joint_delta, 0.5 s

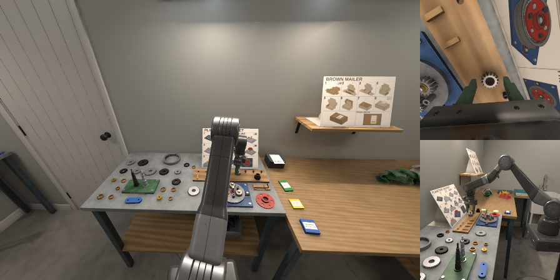R joints 19 59 58 0 63 -82, 651 -267 903, 1 0 -100, 89 -45 1, 57. Torso joints 484. Base. Camera -77 -9 1553, 87 -8 -49, -9 -100 0

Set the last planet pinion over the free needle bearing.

R500512504500485500500 B500500500
